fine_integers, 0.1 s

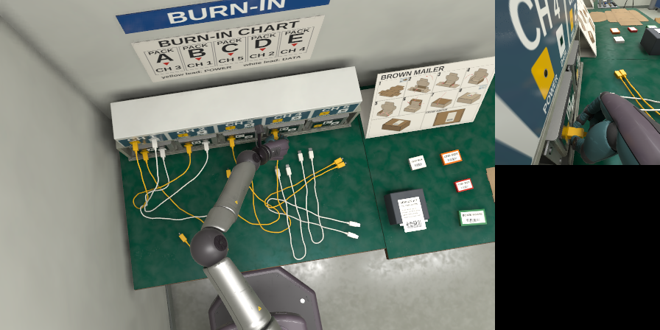R 738 -140 66, 60 -3 -80, -20 -97 -12, 1, tips 10 37 122, 15 61 126, 6 45 62, -10 43 56, -22 41 51. Base. Camera 363 34 1581, 18 -4 -98, -17 -99 0
73762,-13993,6558,-29134,3612,-9806,71,1014,3720,12239,1538,6082,12559,648,4500,6222,-1042,4272,5596,-2188,4139,5098,0,0,0

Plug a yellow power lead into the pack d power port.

73861,-14009,6555,-29064,3643,-9769,49,1117,4016,12140,1587,5683,12409,643,4501,6210,-1062,4285,5590,-2147,4141,5096,10,-2,0
